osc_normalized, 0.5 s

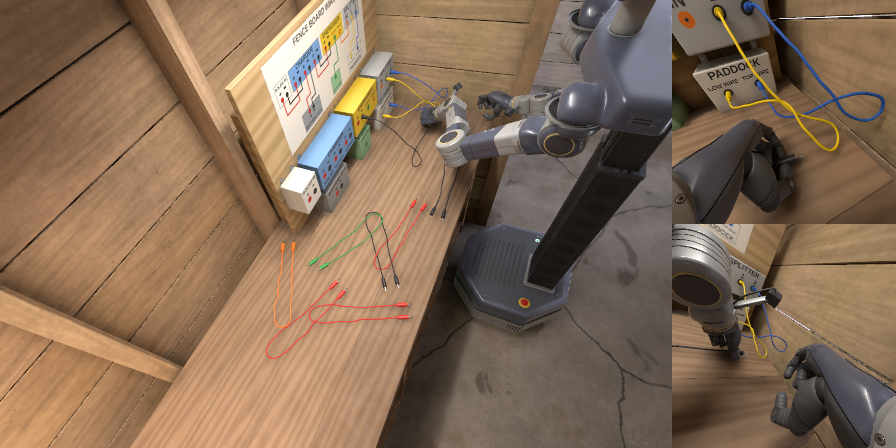R 328 -232 81, 53 -9 -85, 68 -55 48, 11, tips 17 29 106, 18 65 108, 6 43 74, -10 40 66, -21 39 60. L 516 -216 8, -4 -44 -90, -100 9 0, 2, tips 18 -34 106, 19 -57 108, 7 -45 63, -10 -43 56, -22 -42 51. Base. Camera 201 1015 1047, 37 -46 -81, -88 -44 -16

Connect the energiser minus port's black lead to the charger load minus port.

[0.000, 0.000, 0.000, 0.000, 0.000, 0.000, 0.78, 0.000, 0.000, 0.000, 0.000, 0.000, 0.000, 0.000, 0.000, 0.000, 0.000, 0.000, 0.000, 0.000, 0.000, 0.000, 0.001, 0.002, 0.615, 0.000, 0.000, 0.000, 0.99, 0.000, 0.000, 0.000, -0.004, 0.000, 0.006, 0.000, 0.000, 0.000, 0.000, 0.000, 0.000, 0.000, 0.000, 0.000, 0.000, 0.000, 0.000]
